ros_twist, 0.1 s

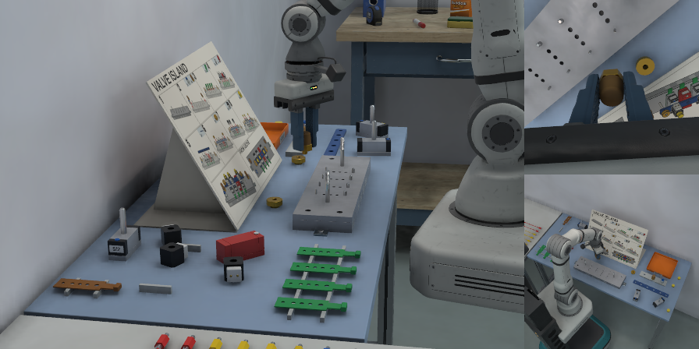R 404 64 122, 0 -1 -100, 39 92 -1, 23. Camera -178 1516 566, 40 -86 -31, -91 -41 -2

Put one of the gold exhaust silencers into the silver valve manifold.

twist: {linear: {x: -0.101, y: 0.213, z: -0.008}, angular: {x: 0.01, y: -0.01, z: 1.41}}
gripper: {position: 0.000}
